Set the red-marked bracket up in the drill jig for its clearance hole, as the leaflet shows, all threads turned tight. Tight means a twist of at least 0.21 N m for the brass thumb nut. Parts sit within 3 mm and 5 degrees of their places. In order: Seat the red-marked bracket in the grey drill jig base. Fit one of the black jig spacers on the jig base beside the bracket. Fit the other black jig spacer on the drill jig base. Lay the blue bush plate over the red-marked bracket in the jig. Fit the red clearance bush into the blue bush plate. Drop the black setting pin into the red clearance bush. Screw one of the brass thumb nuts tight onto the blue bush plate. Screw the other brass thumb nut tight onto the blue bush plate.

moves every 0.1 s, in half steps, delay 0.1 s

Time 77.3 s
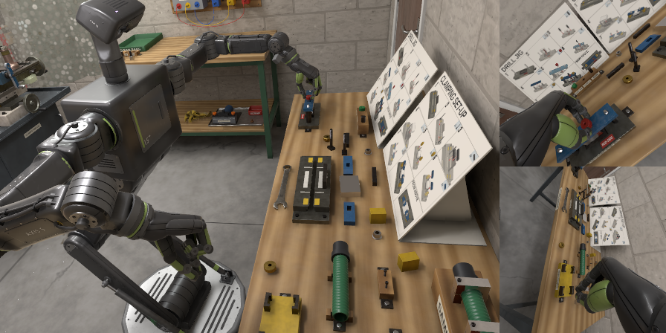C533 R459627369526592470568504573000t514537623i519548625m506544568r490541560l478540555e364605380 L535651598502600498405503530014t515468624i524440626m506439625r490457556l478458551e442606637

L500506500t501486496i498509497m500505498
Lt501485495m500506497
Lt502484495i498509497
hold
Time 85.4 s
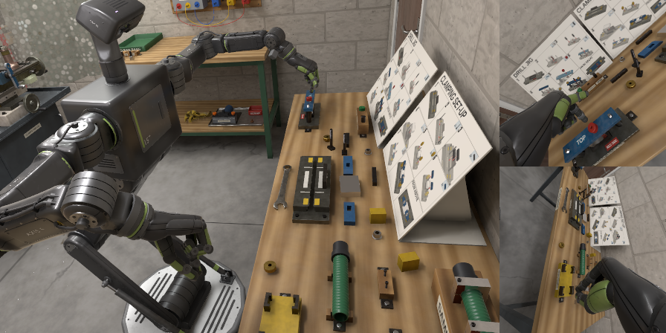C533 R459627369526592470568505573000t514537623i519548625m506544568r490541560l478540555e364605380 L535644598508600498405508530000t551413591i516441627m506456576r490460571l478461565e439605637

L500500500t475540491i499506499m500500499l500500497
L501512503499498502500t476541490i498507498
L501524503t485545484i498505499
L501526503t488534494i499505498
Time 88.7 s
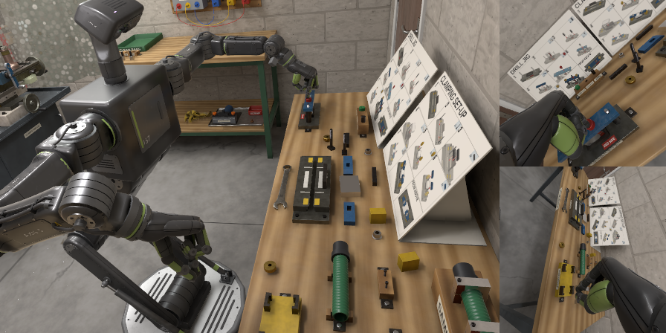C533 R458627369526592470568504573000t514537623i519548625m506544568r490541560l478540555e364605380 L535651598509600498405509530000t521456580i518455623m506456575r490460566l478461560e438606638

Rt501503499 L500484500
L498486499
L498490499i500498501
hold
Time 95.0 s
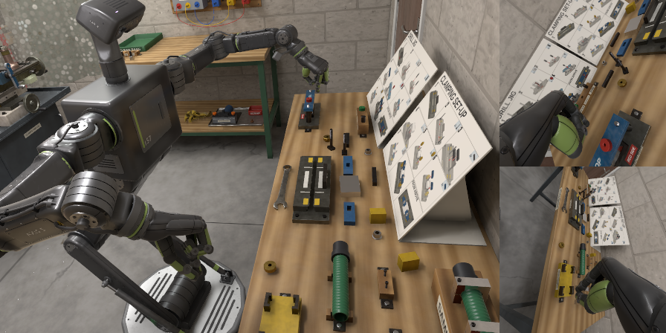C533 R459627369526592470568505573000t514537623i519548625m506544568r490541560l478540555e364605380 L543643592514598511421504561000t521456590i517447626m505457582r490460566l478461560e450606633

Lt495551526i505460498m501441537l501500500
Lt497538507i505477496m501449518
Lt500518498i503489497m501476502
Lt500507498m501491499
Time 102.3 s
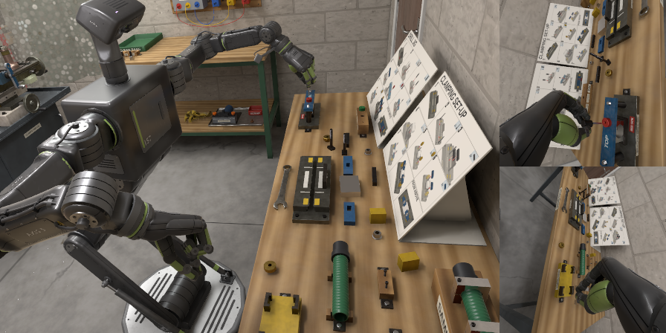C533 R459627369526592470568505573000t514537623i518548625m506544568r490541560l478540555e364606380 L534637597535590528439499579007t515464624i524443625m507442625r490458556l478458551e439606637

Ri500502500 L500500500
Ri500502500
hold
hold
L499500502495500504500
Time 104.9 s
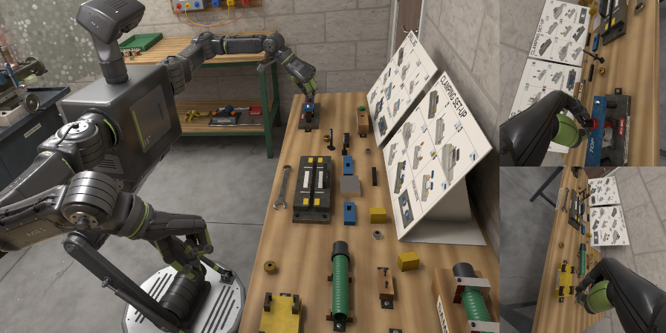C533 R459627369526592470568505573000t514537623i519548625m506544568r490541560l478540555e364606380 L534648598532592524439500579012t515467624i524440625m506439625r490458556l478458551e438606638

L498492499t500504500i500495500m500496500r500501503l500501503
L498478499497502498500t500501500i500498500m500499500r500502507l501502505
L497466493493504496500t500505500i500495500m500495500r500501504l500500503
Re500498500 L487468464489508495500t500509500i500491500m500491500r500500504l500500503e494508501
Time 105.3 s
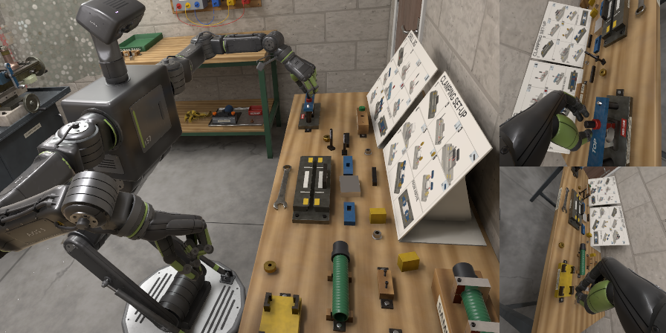C533 R459627369526592470568505573000t514537623i519548625m506544568r490541560l478540555e364606380 L534645597533592522440502580022t515472624i524435625m506435625r490459561l478460555e438606638

L478480430486512496500r500500502l500500502
L474490410486512496500r500500502
L472498402488510500500r500500502l501500501
L474500399491510504500l501500501
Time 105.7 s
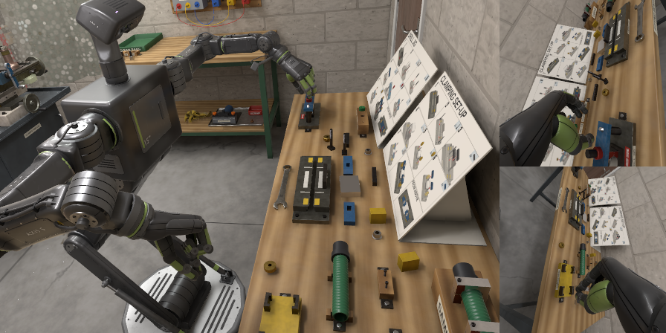C533 R459627369526592470568505573000t514537623i519548625m506544568r490541560l478540555e364606380 L529642578537593510447512584039t515480624i524426625m507426625r490459564l478460558e439606637

L474502399492510502500
L472502398492510502500r500501501l500500501
L473502400492510502500l500501501
Ri500502500 L472502402492510502500
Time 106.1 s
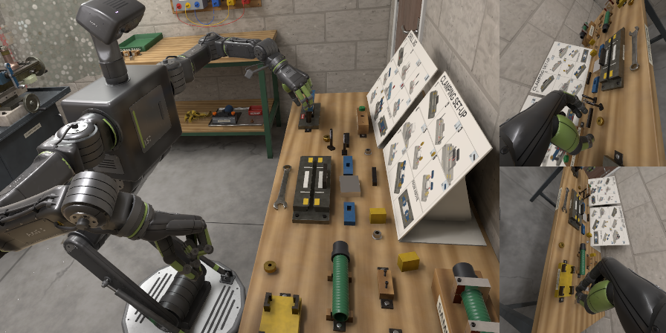C533 R459627369526592470568505573000t514537623i519548625m506544568r490541560l478540555e364606380 L525642558536593502453516587040t515480624i524426625m507426625r490460566l478460559e446606635

L471502399491510504500
Re500500500 L471502399491510504500e558494468
L475502401492508502500
L475500401490508501500
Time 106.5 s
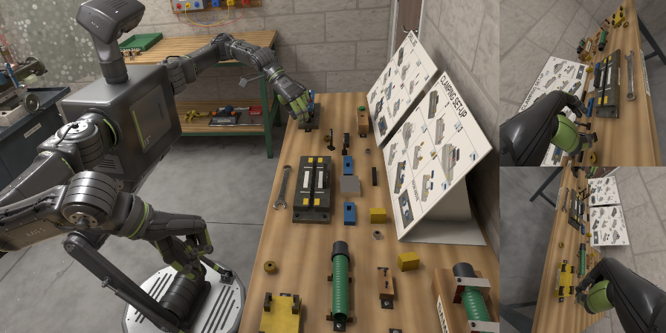C533 R459627369526592470568505573000t514537623i519548625m506544568r490541560l478540555e364606380 L519643536533594494459520589040t515480624i524426625m507426625r490460566l478461560e458606629

L472502402491510504500
L472500402491510504500
Ri500502500 L474502403493508503500
Ri500502500 L473502400495508504500e565502427
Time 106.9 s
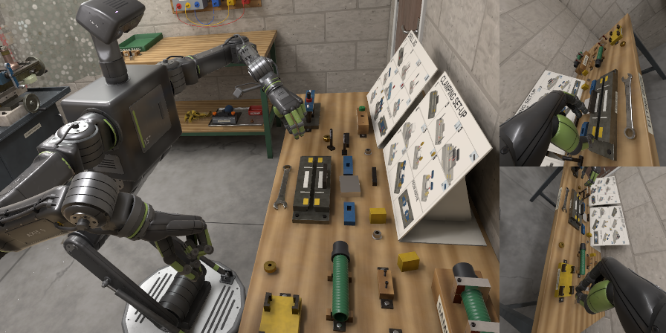C533 R459627369526592470568505573000t514537623i519548625m506544568r490541560l478540555e364606380 L513644513530594486464525590040t515480624i524426625m507426625r490460566l478461560e472606618

Ri500502500 L473502400497506505500e562498416
Ri500502500 L474502399498506506500
Ri500502500 L473504400500506507500
L472504402503508507500
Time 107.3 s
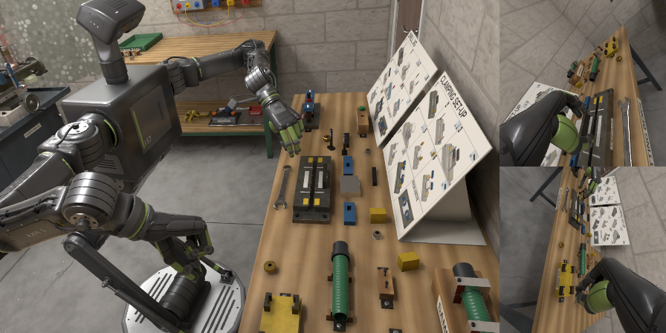C533 R459627369526592470568505573000t514537623i519548625m506544568r490541560l478540555e364606380 L508645490525595483468525591040t515480624i524426625m507426625r490460566l478461560e486607600

L473502400503508507500
L475502401503506507500e528494395
L473504400502506508500e520492392
L473504400503506507500
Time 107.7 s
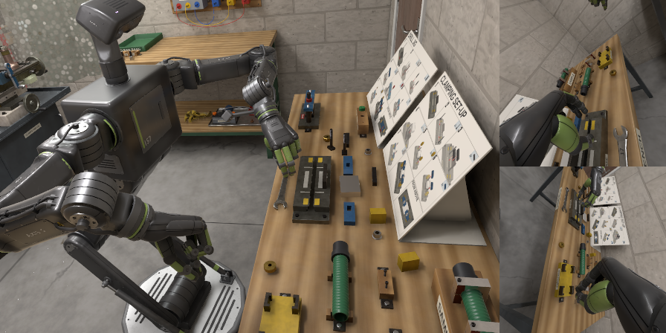C533 R459627369526592470568504573000t514537623i519548625m506544568r490541560l478540555e364606380 L502646467519597485471520594040t515480624i524426625m507426625r490460566l478461560e495607577

L473504400503506507500
L473504400503508507500
L475502401503508507500
L475502401503506507500e482498394
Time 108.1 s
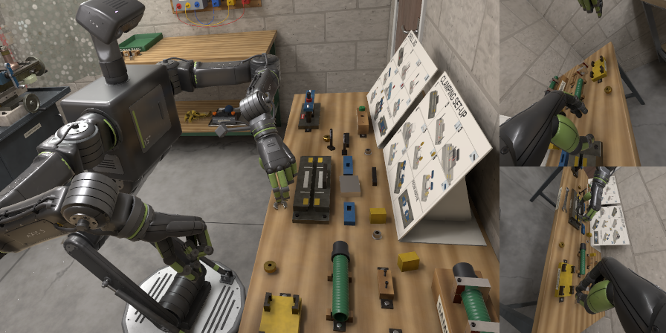C533 R459627369526592470568505573000t514537623i519548625m506544568r490541560l478540555e364605380 L496648442511599487476515596040t515480624i524426625m507426625r490460566l478461560e495607548

L473504400503506507500e473498393
L472506402503508507500e463502394
L474510406505508508500
L479526421506506506500
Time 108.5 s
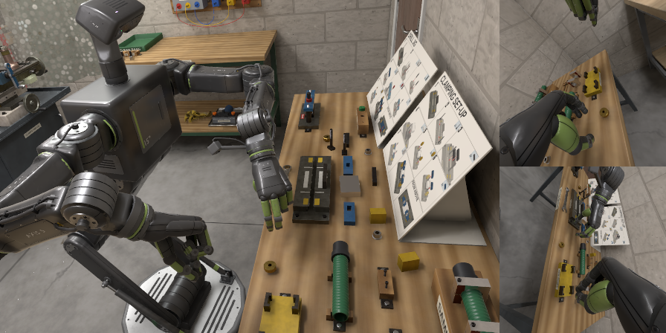C533 R459627369526592470568504573000t514537623i519548625m506544568r490541560l478540555e364605380 L491650423505599490480511597040t515480624i524426625m507426625r490460566l478461560e490607530

L485546441508504505500
L492558467510502504500
L497556486508500503500
L499542497504500500500
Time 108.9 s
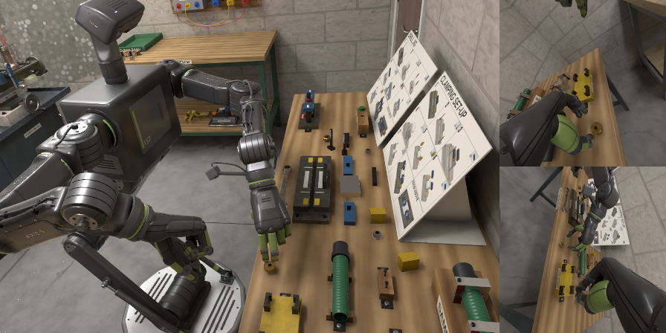C533 R459627369526592470568504573000t514537623i519548625m506544568r490541560l478540555e364605380 L488662411501600498482502598040t515480624i524426625m507426625r490460566l478461560e479613512

L499524502503500499500
L500510504
L498504503
hold
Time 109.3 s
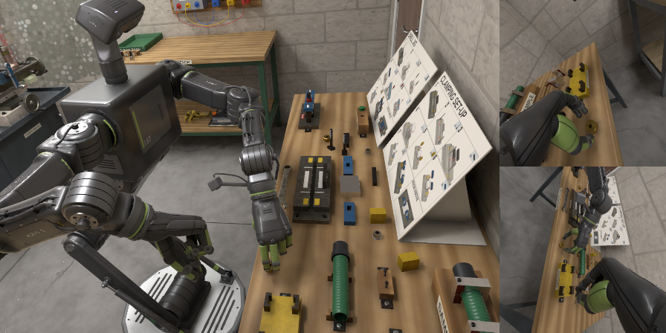C533 R459627369526592470568504573000t514537623i519548625m506544568r490541560l478540555e364605380 L488666411501600500482500598040t515480624i524426625m507426625r490460566l478461560e478615511

hold
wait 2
L498496506
hold
hold
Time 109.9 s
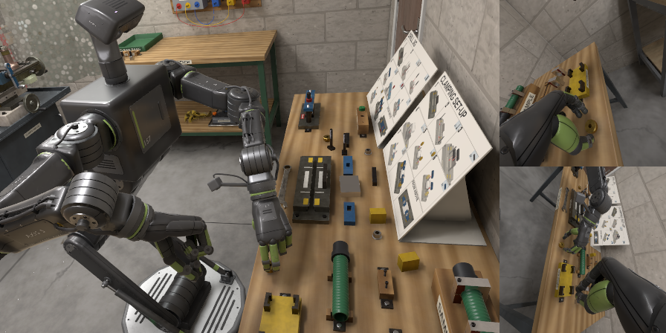C533 R459627369526592470568504573000t514537623i519548625m506544568r490541560l478540555e364605380 L488666411501600500482501598040t515480624i524426625m507426625r490460566l478461560e478615511

hold
L500510504
L500522504t500495500i500505500m500505500
L500526504
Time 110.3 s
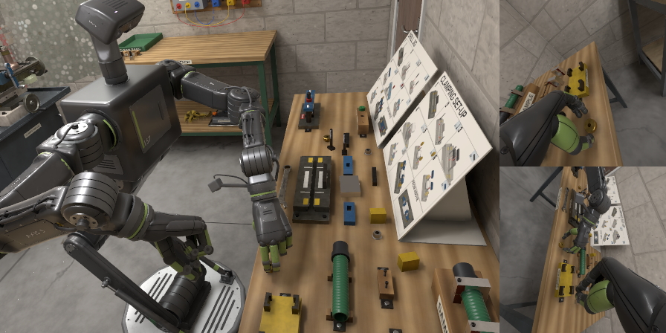C533 R459627369526592470568504573000t514537623i519548625m506544568r490541560l478540555e364605380 L488668411501600500482501598038t515480624i524427625m507427625r490460566l478461560e478617512

L501520503i500505500m500505500
L501512503t500496500i500505500m500505500
L498502503i500505500m500505500
Lt500496500i500505500m500505500
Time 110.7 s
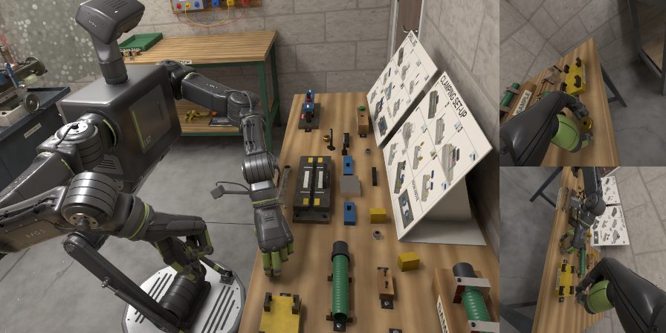C533 R459627369526592470568504573000t514537623i519548625m506544568r490541560l478540555e364605380 L489672411501600500482500598027t515475624i524433625m506433625r490460566l478461560e478618512

Lt501500500i499501500m500501500
Lt501492498i499503499m500503499r500500499l501500499
Lt502483496i499507498m499506497r500500497l501500497
Lt502478493i499510497m499509496
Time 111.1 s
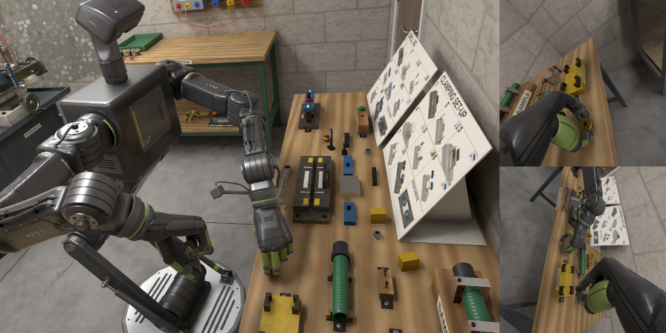C533 R459627369526592470568504573000t514537623i519548625m506544568r490541560l478540555e364605380 L489672411501600500482501598024t515474624i524434625m507435625r490460566l479461559e478618512

Lt501480494r500500497l501499497
Lt501480494i498512497m500510497r500500497l501499497
hold
L499494502t502483495i498511497m500508497r500500497l500500498
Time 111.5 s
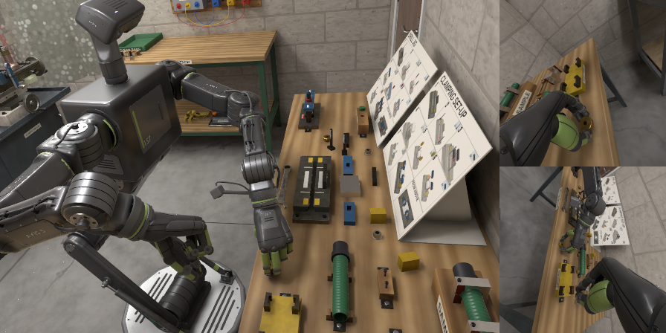C533 R459627369526592470568504573000t514537623i519548625m506544568r490541560l478540555e364605380 L489672411501600500482501598022t515472624i524435626m506436625r490460561l479460555e478618512

L499474502t501486496i499509497m500507497r500499497l500500498e499480497
L498446503l500500498
L499420509500498500500r500499498l500499498
Ri500502500 L503404518500494500500t502484496r500499498
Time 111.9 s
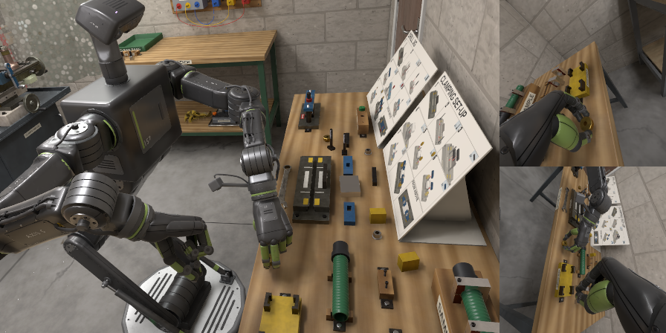C533 R459627369526592470568504573000t514537623i519548625m506544568r490541560l478540555e364606380 L489664411501600500482501598022t514473624i525435625m506436625r490460558l479460553e479615512

L510412544500486500500t502482495i498509497m500507497
L515432573500476500500t502480494i498510497m500508497r500499499l500499499e542452564
Re500500500 L523462595500470500500t503479494i498511497m500509497r500499499e546462581
L526484606502466501500
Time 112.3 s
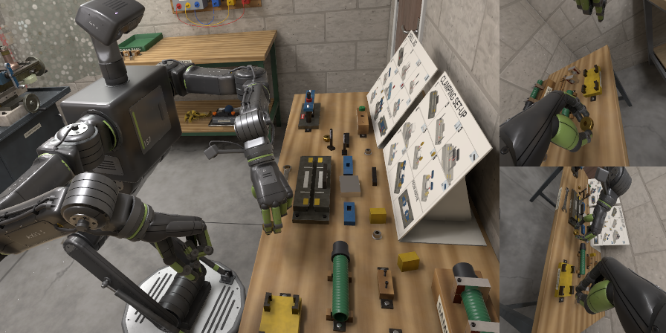C533 R459627369526592470568504573000t514537623i519548625m506544568r490541560l478540555e364606380 L491648422502600499469501595022t514473624i524435625m506436625r490458557l478459551e485604521

L526490609502464501500r499499499
L526496606502466501500
L526494606500466500500e522486582
L526494606500464500500e515484581
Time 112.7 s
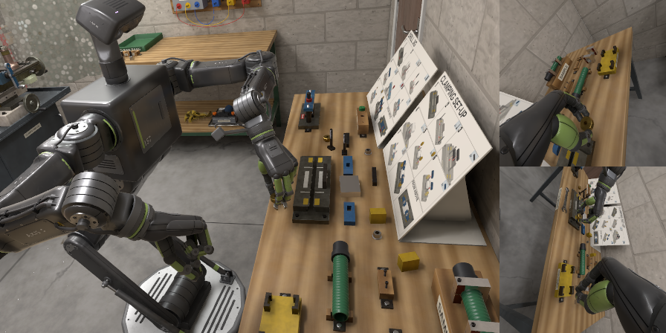C533 R459627369526592470568504573000t514537623i519548625m506544568r490541560l478540555e364605380 L497646445501600499446501584022t515472624i525435625m507436625r490458556l478458551e494600541

L524494608502464501500e511490580
L526496609502464501500e507494580
L526494606502466501500e501494577
L526494609502466501500e497494581
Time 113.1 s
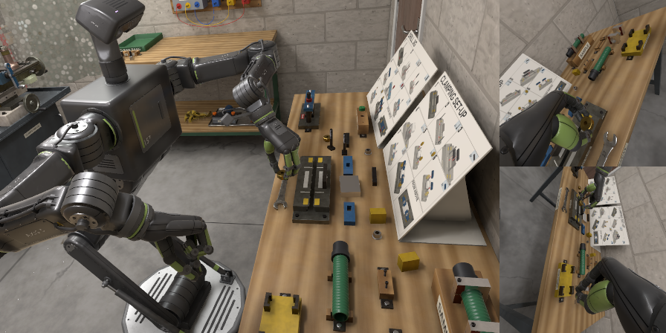C533 R459627369526592470568504573000t514537623i519548625m506544568r490541560l478540555e364605380 L502645468501600499425501566022t515472624i525435625m507436625r490458556l478458551e496598560

L527492607502466501500e492494580
L526494609502464501500e488496580
L526494606502464501500e484494575
L526494606500464500500
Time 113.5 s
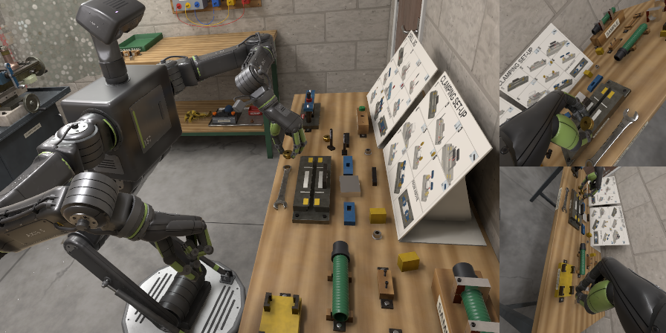C533 R459627369526592470568504573000t514537623i519548625m506544568r490541560l478540555e364605380 L508644491500600500410500545022t515472624i525435625m507436625r490458556l478458551e494597578

L526492606500466500500
L526492606502466501500
L524492605502466501500
L526494606500464500500e462500571
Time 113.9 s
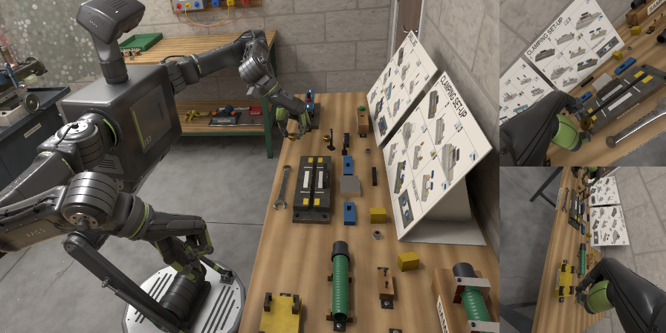C533 R459627369526592470568504573000t514537623i519548625m506544568r490541560l478540555e364605380 L514642517500600500401500516022t515472624i525435625m507436625r490458556l478458551e486598599

L526494606500464500500
L524492605503466499500
L524492605503466499500
L526492606500466500500
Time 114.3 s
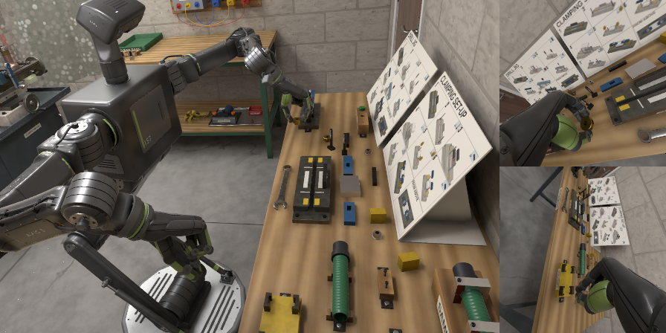C533 R459627369526592470568504573000t514537623i519548625m506544568r490541560l478540555e364605380 L519641540500600500401500490022t515472624i525435625m507436625r490458556l478458551e477599613

L526494606500466500500
L526494606500464500500
L526492606500464500500
L524492605500466500500e458500533
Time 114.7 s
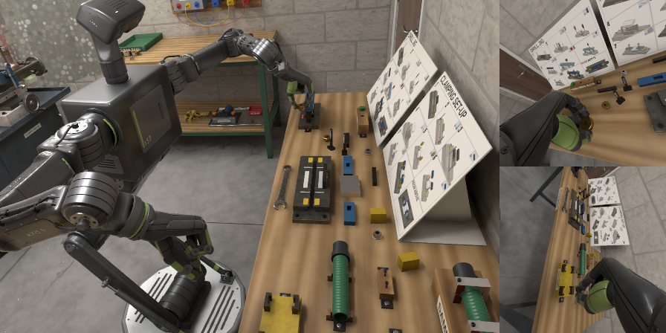C533 R459627369526592470568504573000t514537623i519548625m506544568r490541560l478540555e364605380 L524640560500600499406500467022t515472624i525435625m507436625r490458556l478458551e469601621

L524492605500466500500
L525492603500464500500
L526494606503464499500
L525494603503466499500
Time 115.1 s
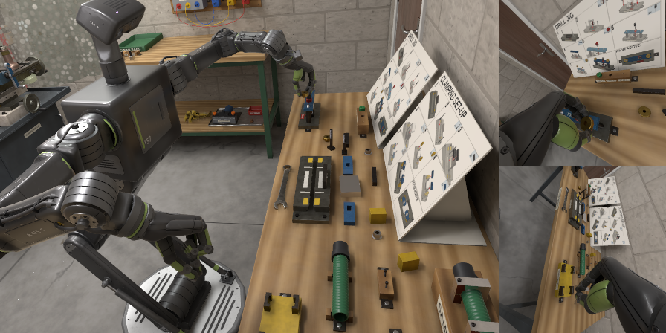C533 R459627369526592470568504573000t514537623i519548625m506544568r490541560l478540555e364606380 L530639583500600499418499443022t515472624i525435625m507436625r490458556l478458551e461602627

L527492604500466500500
L525492603500466500500
L523498602501466498500
L523506595501468498500
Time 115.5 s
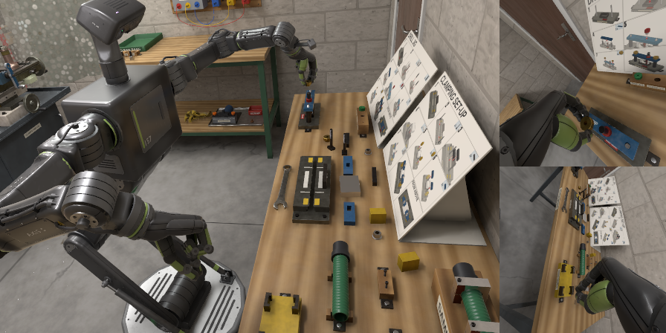C533 R459627369526592470568504573000t514537623i519548625m506544568r490541560l478540555e364606380 L535638606500600499435499424022t515472624i525435625m507436625r490458556l478458551e456604630

L518524573501474498500
L511540547501482498500
L504536524
L500522507t502483495i498511497m499508496r500499500
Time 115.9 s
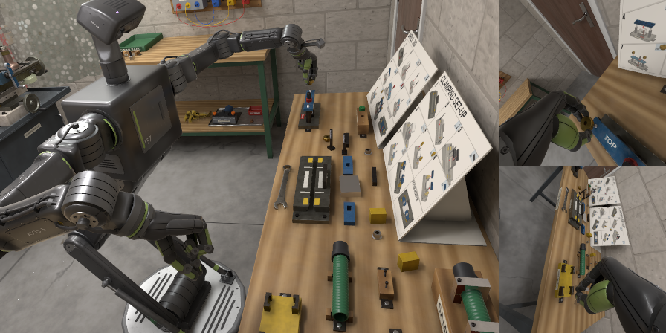C533 R459627369526592470568505573000t514537623i519548625m506544568r490541560l478540555e364606380 L539645620500600499449500414022t515472624i525435625m507436625r490458556l478458551e456605630

L497510501t502485496i498510497m499507497
L498504499500500500500t502486496i498509497
hold
hold
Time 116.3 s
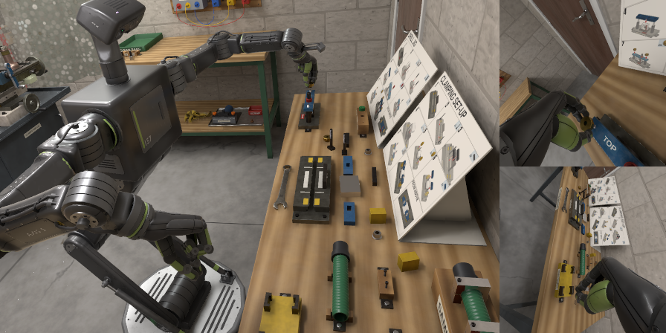C533 R459627369526592470568505573000t514537623i519548625m506544568r490541560l478540555e364606380 L539647621500600500449500414022t515473624i524435625m506436625r490457556l478458551e455605631

hold
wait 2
L498498496
hold
hold
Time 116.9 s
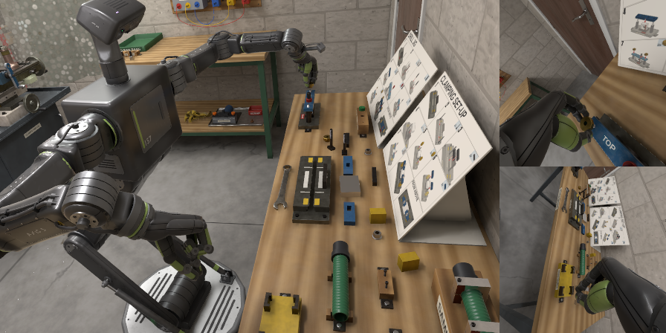C533 R459627369526592470568505573000t514537623i519548625m506544568r490541560l478540555e364606380 L539647620500600500449500414022t515473624i524435625m506436625r490457556l478458551e455605631

hold
L500504500t500486496m501506498
L500512500500498500500
L500514500
L500510500
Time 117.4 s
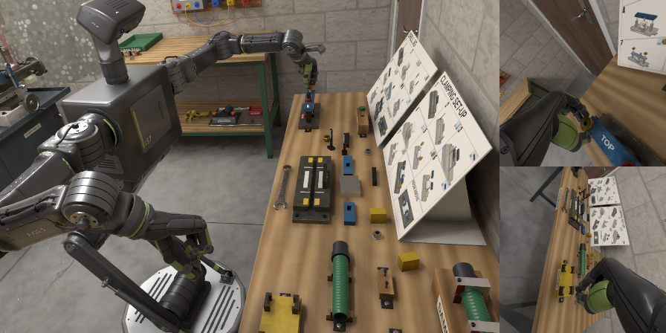C533 R459627369526592470568505573000t514537623i519548625m506544568r490541560l478540555e364606380 L539649620500600500449500414022t514473624i524435625m507436625r490457556l478458551e456605630

L497504501
L497502501
L498500499t502484496m499507497
Lt503482495i498510497m499508497
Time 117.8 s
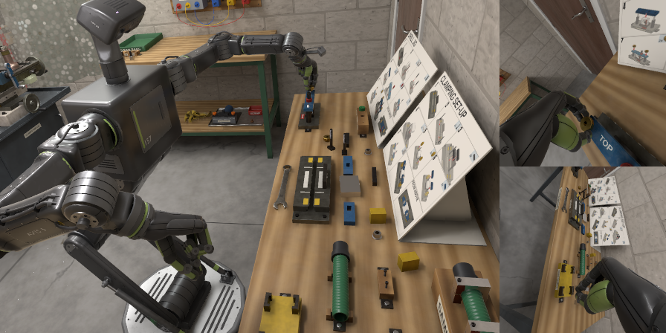C533 R459627369526592470568505573000t514537623i519548625m506544568r490541560l478540555e364606380 L539651620500600500450500414022t514473624i524435625m507436625r490457556l478458551e456606630

Lt502486497i498508498m499506498
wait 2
Ri499501500 L498498499t502488497i499508498
L499500497500508500500t502490497i499507498m501505498
L499500497500546500500t502492498i499506498m501504498
L499500497498586499500
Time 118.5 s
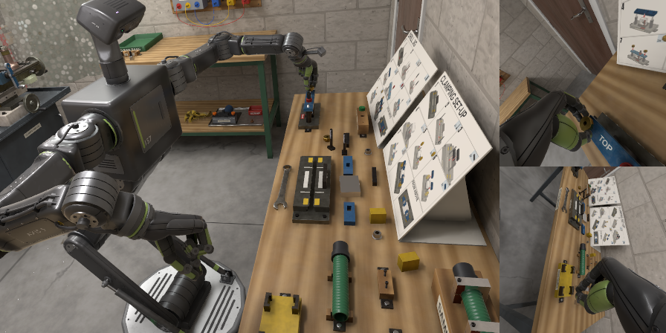C533 R459627369526592470568505573000t514537623i518548625m506544568r490541560l478540555e364606380 L539651620500600500448500415023t514472624i524434625m506435625r490457556l478458551e455606631

L499500497498602499500t502488497i499508498m500506498
L499500497498602499500t502481494i499512497m499509497
Ri500502500 L499500497498594499500t502478493i498513496m499511496
L499500497498590499500
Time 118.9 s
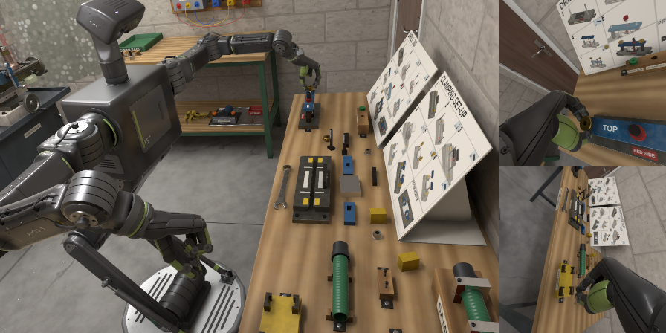C533 R459627369526592470568505573000t514537623i518548625m506544568r490541560l478540555e364606380 L539651620500600499406500467023t515472624i524434625m506435625r490457556l478458551e443607636

L499500497500586500500i498513496
Ri500502500 L499498497500586500500
Ri500502500 L498498496497584501500t503480494i499512497
Ri500502500 L498500496497586501500t501490498i499506499m500505499
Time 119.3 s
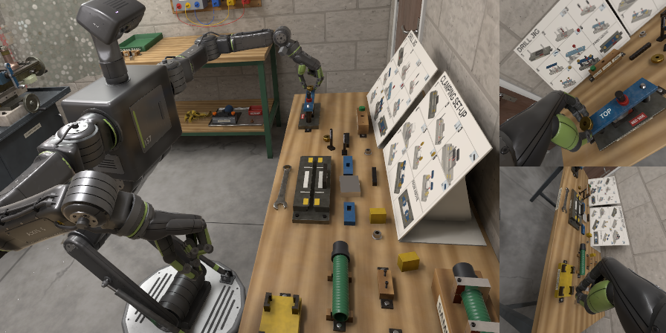C533 R459627369526592470568505573000t514537623i518548625m506544568r490541560l478540555e364606380 L539651621500600500405500531022t514472624i523435625m506436625r490457556l478458551e443607636

Ri500502500 L498500496500592500500t501500500i500499500m500499500e566490471
Ri500502500 L498498496500566500500t500502500i500497500m500497500
Ri500502500 L497500498500494500500t500502500
Ri500502500 L497500501502434501500
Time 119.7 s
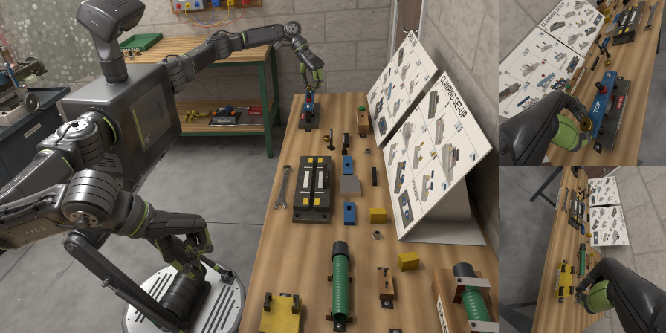C533 R459627369526592469568505573000t514537623i518548625m506544568r490541560l478540555e364605380 L539651620499600500438500578026t514475624i524434625m506435625r490457556l478458551e454605631

Ri500502500 L494496501500414500500e441510527
L496496500501414498500m500499500
L498496499501416498500m500499500r500501502l500501501
L501496498501414498500
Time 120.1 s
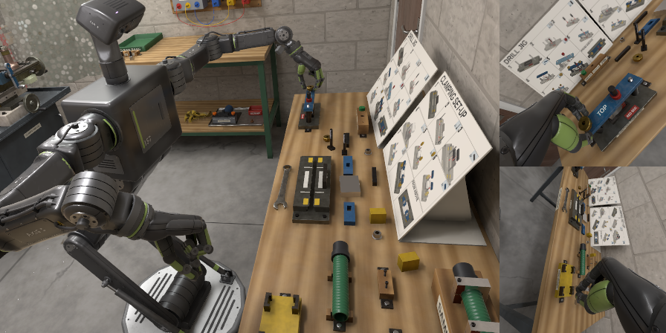C533 R458627369526592470568505573000t514537623i518548625m506544568r490541560l478540555e364606380 L539651620499600500406499534029t514476624i524432625m506432625r490457556l478458551e443607636

L500500500500414500500l500500501
L500498500500410500500l501500501
L500498500500404500500t501499500i500501500m501501500r500501503l501501503
L500498500501396498500t501497500i500502500r500502508l501502507
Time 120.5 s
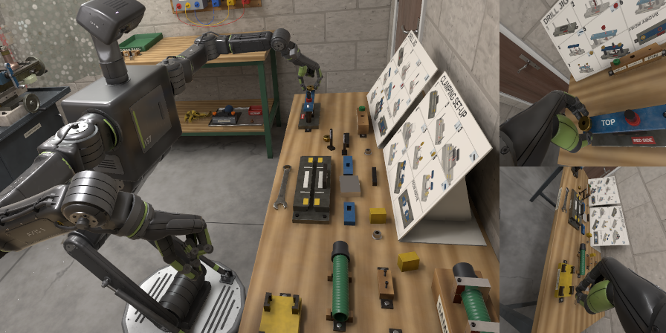C533 R459627369526592470568505573000t514537623i518548625m506544568r490541560l478540555e364606380 L539651620500600499404499471029t514476624i524432625m506431625r490458558l478459552e442606636

Re500502500 L500498500503394499500t502490498i499505499m500504499r500501506l501501505e571490467
L500498500502448501500t502482495i499509497m500508497r500500501l500500501
L500496500500536500500t502479493i498511497m499510496r500500497l501499497
Ri500503500 L496500502499588502500r500500497
